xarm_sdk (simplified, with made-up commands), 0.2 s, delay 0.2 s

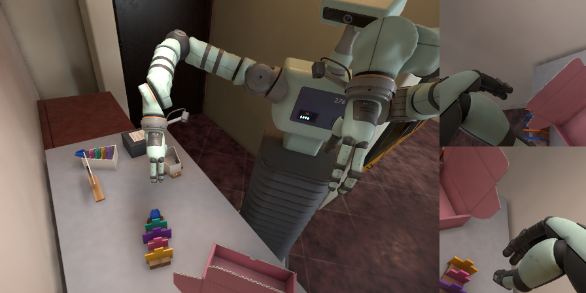R 451 -413 282, 9 4 -100, 92 38 10, 18, tips 13 24 105, 18 55 106, 3 53 106. L 484 -63 473, 0 0 -100, -100 0 0, 81, tips 13 10 103, 18 -89 104, 3 -90 105. Base. Camera 799 -204 693, -78 -14 -61, -27 95 13
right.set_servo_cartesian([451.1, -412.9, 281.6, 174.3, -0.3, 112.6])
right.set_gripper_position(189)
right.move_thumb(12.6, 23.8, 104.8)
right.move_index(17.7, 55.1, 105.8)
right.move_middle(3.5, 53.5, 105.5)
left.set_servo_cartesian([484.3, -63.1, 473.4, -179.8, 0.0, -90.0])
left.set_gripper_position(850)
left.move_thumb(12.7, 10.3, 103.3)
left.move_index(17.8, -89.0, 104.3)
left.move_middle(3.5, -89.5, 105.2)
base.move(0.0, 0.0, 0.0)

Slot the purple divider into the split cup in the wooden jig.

right.set_servo_cartesian([478.5, -413.3, 194.8, 171.8, -0.2, 120.7])
right.set_gripper_position(139)
right.move_thumb(12.7, 26.3, 104.8)
right.move_index(17.7, 52.1, 104.8)
right.move_middle(3.5, 52.3, 105.4)
left.set_servo_cartesian([484.4, -63.3, 473.3, -179.9, 0.1, -89.9])
